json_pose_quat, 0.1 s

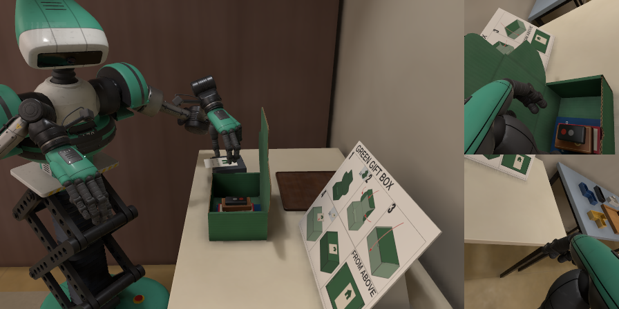R 452 -217 215, 0 -1 -100, 100 0 0, 96, tips 15 -12 123, 21 106 124, 4 106 125, -13 107 122, -28 104 102. L 506 201 196, 10 -1 -99, -94 34 -10, 61, tips 15 -9 125, 24 -85 125, 7 -85 125, -10 -40 66, -21 -39 60. Base. Camera 1109 -600 626, -54 75 -39, 82 58 -1
{"right": {"position": [0.452, -0.217, 0.215], "rotation": [0.003, 0.706, 0.708, -0.004], "gripper": 0.096, "thumb": [0.015, -0.012, 0.123], "index": [0.021, 0.106, 0.124], "middle": [0.004, 0.106, 0.125], "ring": [-0.013, 0.107, 0.122], "little": [-0.028, 0.104, 0.102]}, "left": {"position": [0.506, 0.201, 0.196], "rotation": [0.037, -0.575, 0.816, -0.034], "gripper": 0.061, "thumb": [0.015, -0.009, 0.125], "index": [0.024, -0.085, 0.125], "middle": [0.007, -0.085, 0.125], "ring": [-0.010, -0.040, 0.066], "little": [-0.021, -0.039, 0.060]}, "base": [0.000, 0.000, 0.000]}

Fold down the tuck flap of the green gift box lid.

{"right": {"position": [0.451, -0.217, 0.216], "rotation": [0.004, 0.706, 0.708, -0.003]}, "left": {"position": [0.505, 0.200, 0.197], "rotation": [0.038, -0.575, 0.816, -0.034], "ring": [-0.010, -0.040, 0.065]}, "base": [0.010, -0.043, 0.122]}
